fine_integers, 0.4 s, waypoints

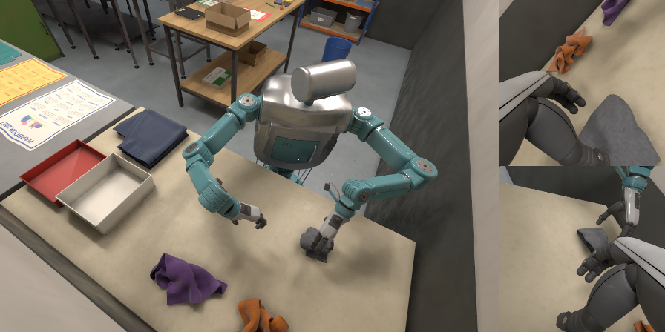R 580 -189 917, 0 0 -100, -7 100 0, 59, tips 15 10 124, 21 84 125, 4 84 125. L 588 79 878, 3 -2 -100, -87 49 -3, 71, tips 15 -4 125, 21 -90 126, 4 -90 125. Base. Camera 928 -207 1684, -62 0 -79, -9 99 7
57979,-18939,91671,1131,-31373,30,5906,1514,986,12388,2129,8386,12520,373,8399,12486,58778,7903,87764,-15734,26998,-441,7074,1491,-404,12465,2140,-8989,12559,366,-8968,12548,0,0,0

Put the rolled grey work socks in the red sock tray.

57961,-18940,91655,1131,-31375,42,5930,1526,958,12386,2124,8334,12521,378,8352,12490,57069,8981,88702,-15476,26539,-1668,8606,1486,538,12469,2145,-9946,12566,362,-9904,12552,3,-18,-5
